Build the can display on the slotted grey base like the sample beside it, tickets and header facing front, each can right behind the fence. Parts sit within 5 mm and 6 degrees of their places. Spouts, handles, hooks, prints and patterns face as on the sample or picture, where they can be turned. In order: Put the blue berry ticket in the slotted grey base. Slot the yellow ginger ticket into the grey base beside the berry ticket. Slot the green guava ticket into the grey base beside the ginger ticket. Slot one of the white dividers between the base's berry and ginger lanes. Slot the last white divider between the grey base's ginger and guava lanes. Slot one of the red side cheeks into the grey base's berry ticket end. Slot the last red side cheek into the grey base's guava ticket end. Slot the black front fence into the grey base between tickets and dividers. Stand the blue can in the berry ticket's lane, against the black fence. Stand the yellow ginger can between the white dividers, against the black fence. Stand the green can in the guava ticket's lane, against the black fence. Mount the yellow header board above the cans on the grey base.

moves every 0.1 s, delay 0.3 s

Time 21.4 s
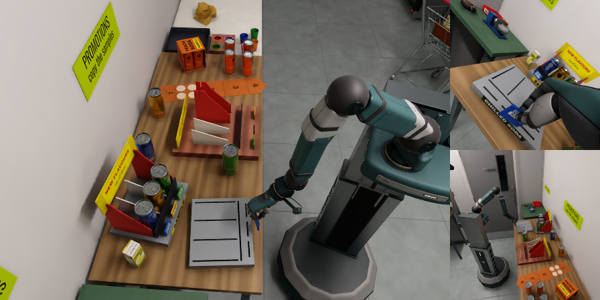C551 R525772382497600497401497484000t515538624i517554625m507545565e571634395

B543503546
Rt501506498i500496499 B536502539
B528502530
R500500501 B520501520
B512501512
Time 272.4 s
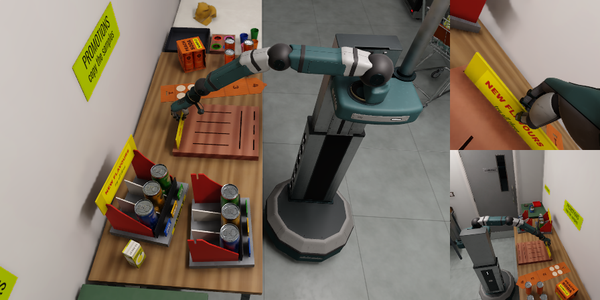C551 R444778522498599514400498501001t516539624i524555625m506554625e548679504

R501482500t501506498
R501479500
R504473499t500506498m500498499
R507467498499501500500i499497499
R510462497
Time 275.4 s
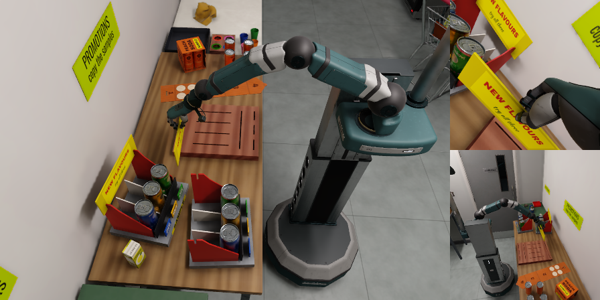C551 R449745475498599512400498501001t515538624i524554625m506554625e553646459

B568500505
B563500505
B558500505
B552500504
Rt501506498m500497498 B544500503
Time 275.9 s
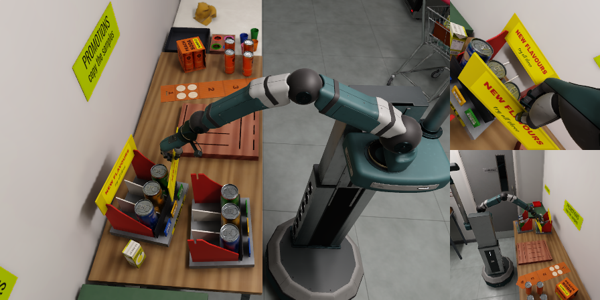C551 R447745435498599512400498500001t515538624i524554625m506554625e551646420

B535500503
B525500502
B515500501
B506500500
hold
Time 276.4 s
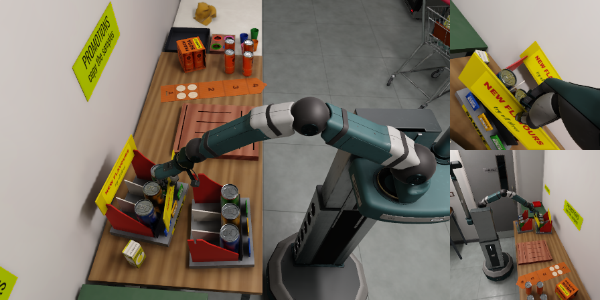C551 R446745407498599513400498499001t515538624i524554625m507554625e550646394

hold
hold
hold
R501491499
R502481500
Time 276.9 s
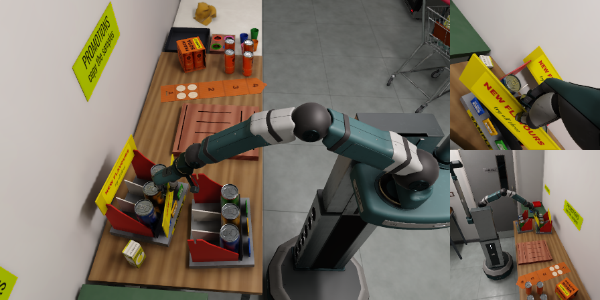C551 R446745403498599512400498498001t515538624i524554625m507554625e550646390

R505469498499501501500
R509461495
R512454492
R515453491499500500500
R518459489
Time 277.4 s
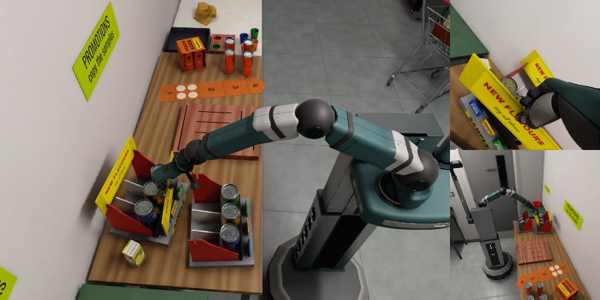C551 R447739403497599512400497499001t515538624i524554625m507554625e553642390

R521468486499499500500
R526477482
R530484479499498500500
R533489479499498500500
R531493480499498500500
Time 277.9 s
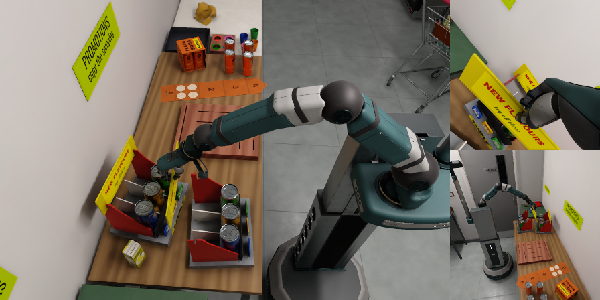C551 R455718398496599510400496499001t515538624i524554625m507554625e564626387

R524500485
R515507490499499500500
R507510495
R502509498
R500505499
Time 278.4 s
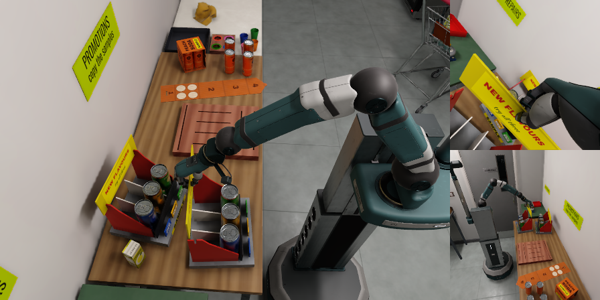C551 R470713388495599509400495496001t515538624i524554625m507554625e575614383

hold
hold
hold
hold
hold
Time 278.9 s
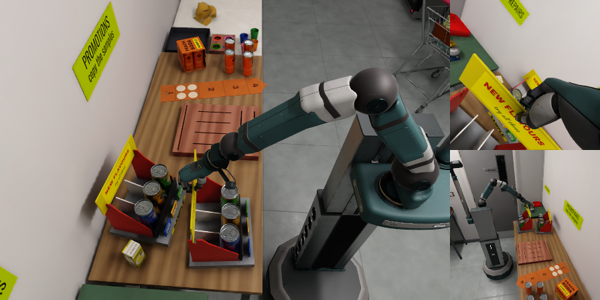C551 R472716386495600508400495495001t515538624i524555625m507554625e575614382

hold
R500506502
R500513503501500499500
R499515503
R499511502
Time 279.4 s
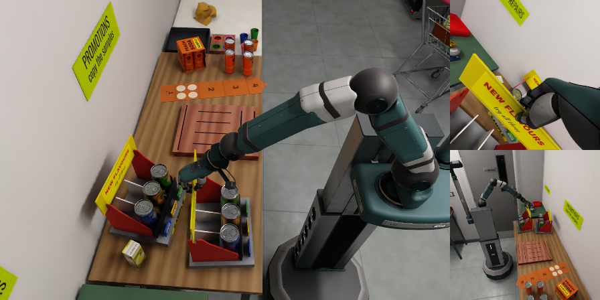C551 R472716386495600508400495495001t515538624i524554625m507554625e575615382

R500509500
R501509500
R501509499500500500500
R500508499
R500505499
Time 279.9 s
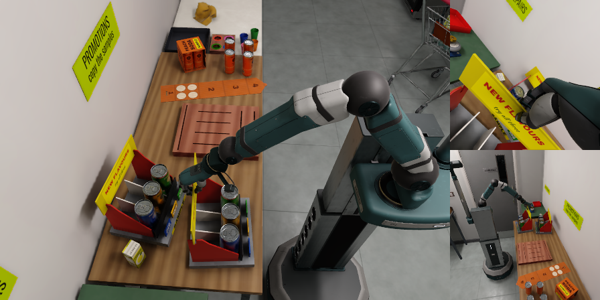C551 R471722387496600509400496495001t515538624i524555625m507554625e572617383

hold
hold
hold
R500503500
R500507499
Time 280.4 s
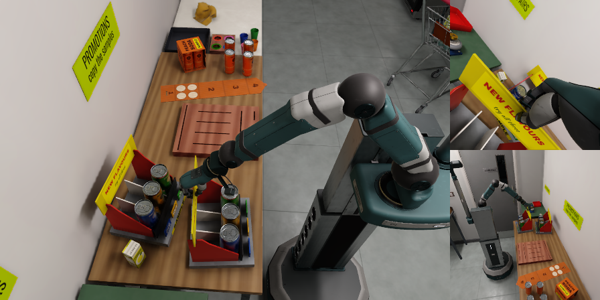C551 R471726387496600509400496495001t515538624i524554625m507554625e571618383

R501510498
R501509498
R500508498500499500500
R500507498
R500505499
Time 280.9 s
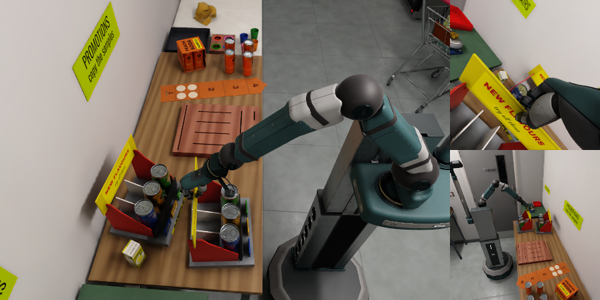C551 R472728387496600509400496495001t515538624i524554625m507554625e569619383

Rt501504499i500498500m499498500
Rt500501500i500499500m500499500
R501500500t500499500i500501500m500501500
Rt500497500i500503500m501503500
R500499500t500495500i500506500m500506500
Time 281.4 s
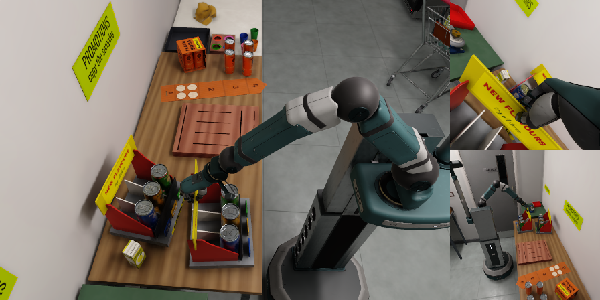C551 R472731386496600509400496494002t515538624i524555626m506554625e568621383

R500496500t500493500i500507500m500507500
R500492500t500496500
R500487500
R501483500t500495500i500505500m500505501
R505481499t500484500i500516500m500517500
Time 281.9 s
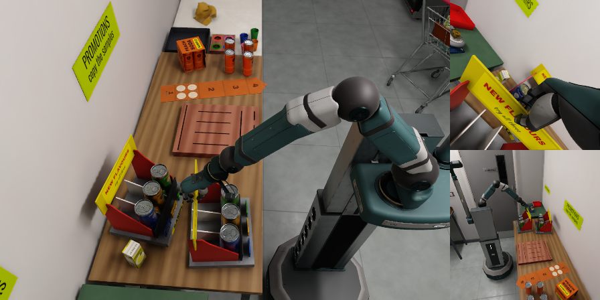C551 R472730386496600509400496494012t515533624i524560626m507560625e568620383

R511482499t500472500i499522500m500527500
R521481499500500500500t500465500i500534500m500533500
R530479499t500472499i500529499m500528500
R538479499t500483498
R542480499i500506498
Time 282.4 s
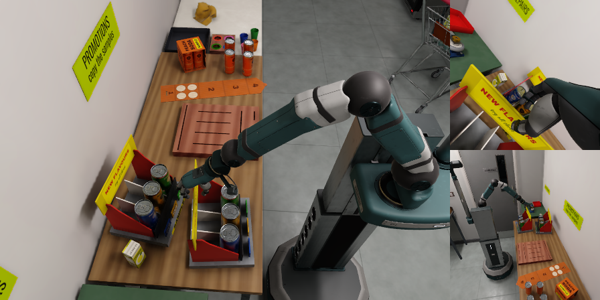C551 R474722386496600509400496494046t515517625i524577626m507578625e573616382

R539485499
R532491499
R522497499
R514501499
R507502500
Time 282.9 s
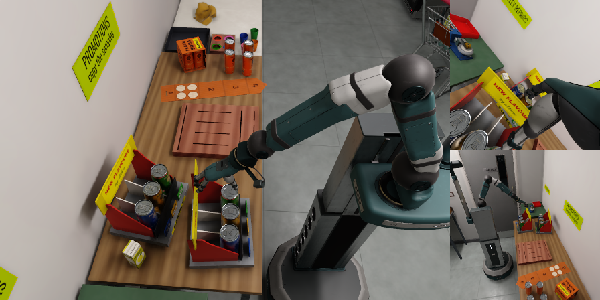C551 R492713385495599509400496495096t515488623i524604625m507606626e591605381

hold
hold
R500500500
hold
hold
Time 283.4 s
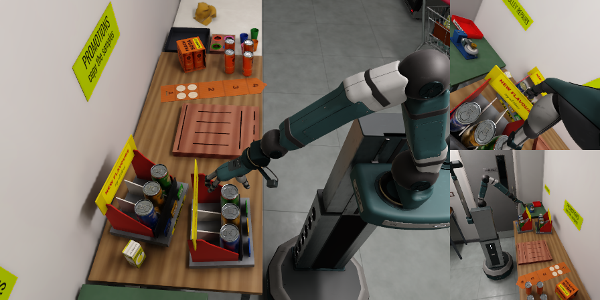C551 R499712385496599509400496495096t515488623i524604625m507606625e596603381

hold
hold
hold
hold
hold
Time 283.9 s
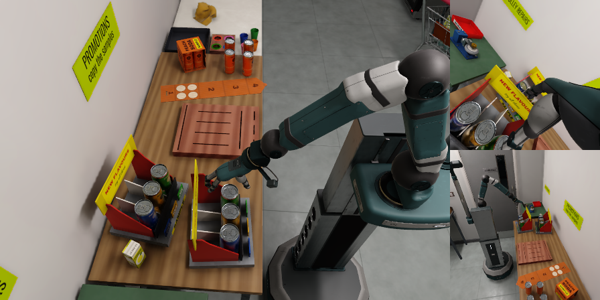C551 R499712385496599509400496495096t515488623i524604625m507606625e596603381

hold
hold
hold
hold
hold
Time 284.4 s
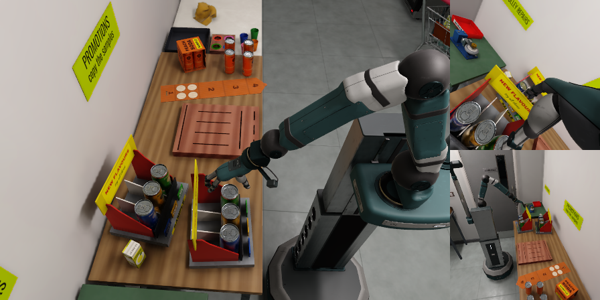C551 R499712385496599509400496495096t515488623i524604625m507606625e596603381

done
